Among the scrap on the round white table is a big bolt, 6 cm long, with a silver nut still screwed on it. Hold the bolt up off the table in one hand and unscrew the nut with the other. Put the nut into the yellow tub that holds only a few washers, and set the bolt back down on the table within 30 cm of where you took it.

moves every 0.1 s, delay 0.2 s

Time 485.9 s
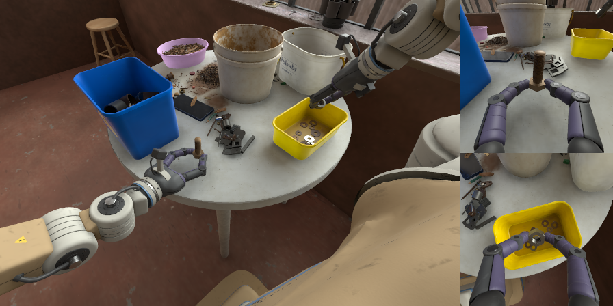C550 R555582363476587544591503542022t500481645i500519646e618531311 L477606338549526584587497451020t500519645i500483645e414554245

R498509503
R496521506500500501500e498495500
R495529508e499492500
R495532509e497494504
R495531508
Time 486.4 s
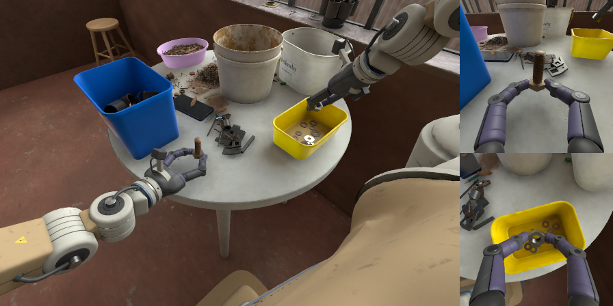C550 R554587364476587543590504542022t500481645i500519646e617531311 L477606338548526584587497451020t500519645i500483645e414554245

R496529507
R497524505
R498519503
R498515502
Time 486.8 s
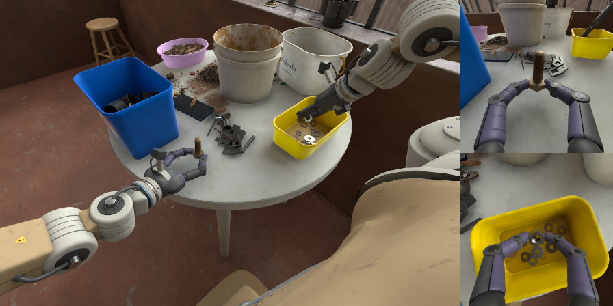C550 R552600368476587543591504542022t500481645i500519646e616530313 L477606338548526584587497451020t500519645i500483645e414554245

R498511501t500510497i500487496
R499505500t500503499i500495499
Rt500499500i500501500
Rt500497500i500503500
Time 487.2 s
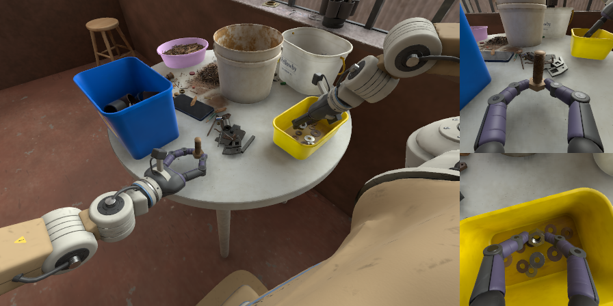C550 R551607370476587543591504542022t500481645i500519646e615531315 L477606338548526584587497451020t500519645i500483645e414554245

Rt500495500i500504500
hold
Ri500503500
Rt500498500
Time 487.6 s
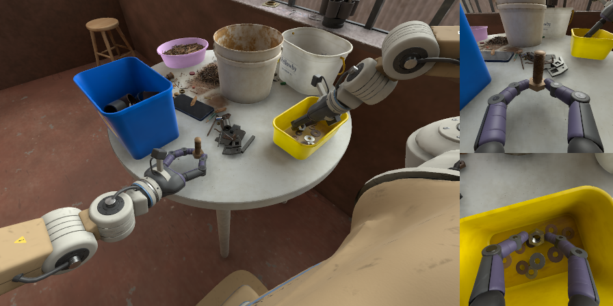C550 R551608370476587544591504542028t500478646i500522646e615531316 L477606338548526584587497451020t500519645i500483645e414554245

Ri500502500
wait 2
R502485496i500501500 L500505499
R503470493 L499511499
R505459489 L499512498
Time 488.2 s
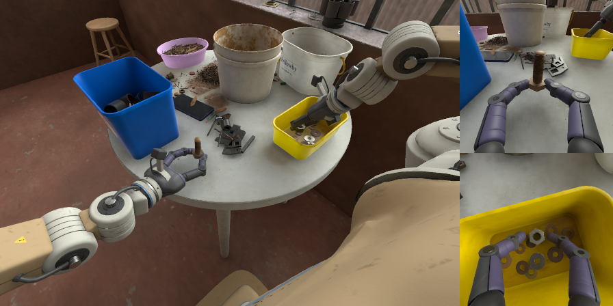C550 R551608370476587544591504542035t500474646i500525646e615531316 L477606338548526584587497451020t500519645i500483645e414554245

R507454486 L499509498
R509452483e506486483
R510456481e504474477 L501500499
R509461481e503467472
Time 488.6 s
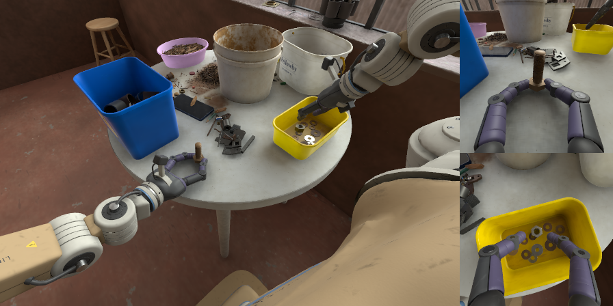C550 R553593366475586544591504542035t500474646i500526646e617528310 L477611338549526584587497451020t500519645i500483645e415558245

R508466482e501472473
R506471485e501482478 L499498499
R505477488 Lt500478490
R503486492
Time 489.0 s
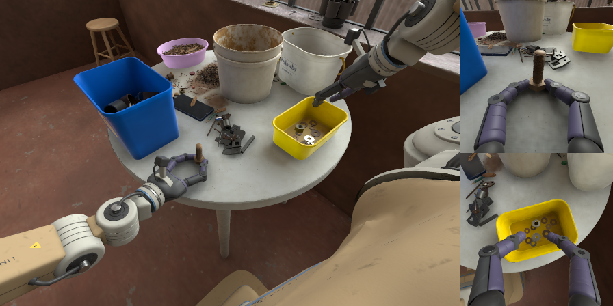C550 R558577359476586544591504542036t500474646i500526646e619517299 L477612338549526584587497451020t500519645i500483645e416558245

hold
hold
hold
Lt500483493i500524489
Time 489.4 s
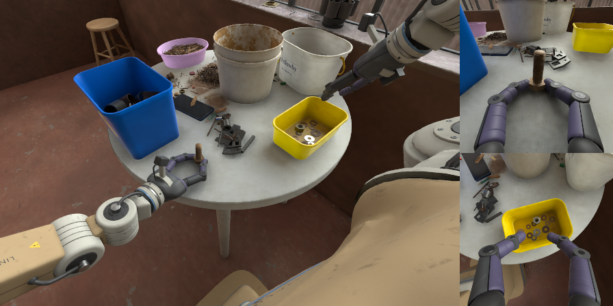C550 R559571356476587544591504542036t500474646i500526646e620514294 L477612338549526584587497451020t500519645i500483645e416558245

Lt500494498i500509497
Lt500501500i500499500
Lt500503500i500497500
Lt500505500i500496500
